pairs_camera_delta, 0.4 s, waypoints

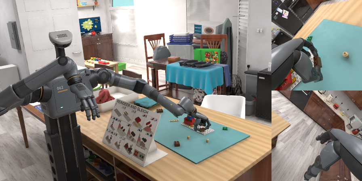R -209 97 1260, 8 95 30, 63 19 -76, 96, tips 17 -13 122, 29 106 123, 6 107 125, -18 107 121. L 418 251 1791, 7 95 30, -93 17 -32, 14, tips 17 -25 108, 26 -66 110, 6 -43 65, -13 -41 58. Base. Camera 862, -8 -95 -30

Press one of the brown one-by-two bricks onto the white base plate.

R: position x=+0 y=+0 z=+0 thumb thumb_x=+0 thumb_y=+0 thumb_z=+0 | L: position x=+25 y=-14 z=+53 rotation rx=-0.8 ry=-14.8 rz=-4.6 grip=-14 thumb thumb_x=+3 thumb_y=-16 thumb_z=-6 index index_x=-1 index_y=+17 index_z=-9 middle middle_x=+0 middle_y=-1 middle_z=-2 ring ring_x=+0 ring_y=+0 ring_z=+0 | base forward=-1 left=+0 turn_left=+0.0
